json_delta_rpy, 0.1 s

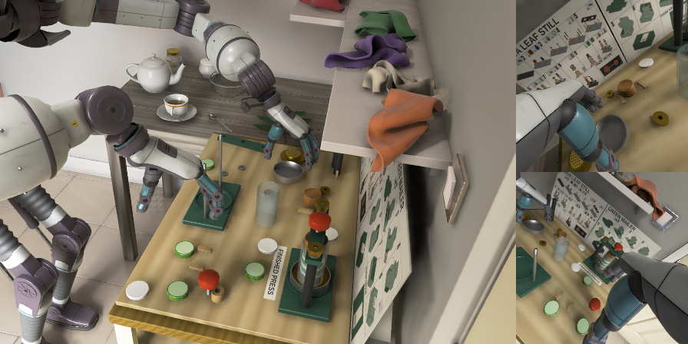R 639 -236 228, 0 0 -100, 96 28 0, 119, tips 21 -14 152, 30 130 154, 6 130 154. L 790 230 76, 2 0 -100, -100 6 -2, 106, tips 21 5 153, 33 -121 155, 9 -121 155. Base. Camera 936 -907 841, -16 80 -58, 97 24 6

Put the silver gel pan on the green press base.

{"left": {"position": {"x": -0.2, "y": -0.2, "z": -9.3}}}
